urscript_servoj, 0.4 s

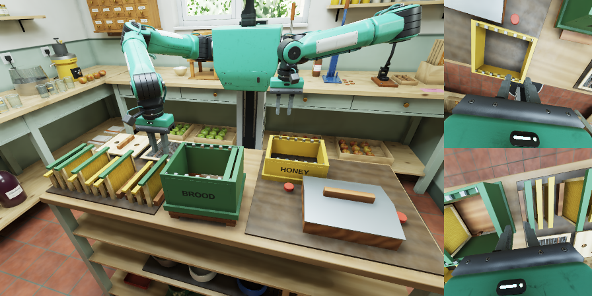R joints 105 20 -120 66 -67 74 38, 738 -162 209, 0 0 -100, 1 -100 0, 30. L joints 116 51 -112 125 -78 80 74, 464 213 261, 0 0 -100, 8 -100 0, 30. Torso joints 662. Camera 1273 218 587, -81 -25 -52, -28 96 -4
servoj([1.8319, 0.3553, -2.0877, 1.1520, -1.1640, 1.2950, 0.6634]) # right
rq_move(185) # right
servoj([2.0186, 0.8860, -1.9492, 2.1779, -1.3607, 1.3969, 1.2982]) # left
rq_move(186) # left
set_torso([0.662])

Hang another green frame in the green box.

servoj([1.8104, 0.4084, -2.1258, 1.1575, -1.1692, 1.2521, 0.6200]) # right
